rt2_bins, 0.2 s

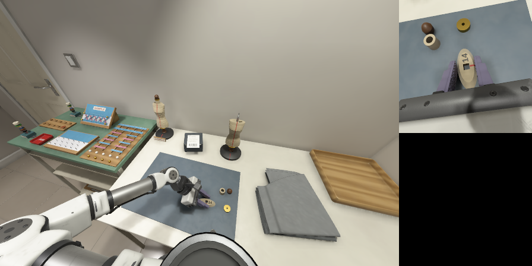R 520 22 25, -3 -71 -71, -100 4 0, 33. Base. Head 9 40. Camera 254 13 656, 75 12 -65, 15 -99 0

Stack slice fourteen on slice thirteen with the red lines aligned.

0 130 127 141 128 128 128 255 128 128 128 128 128
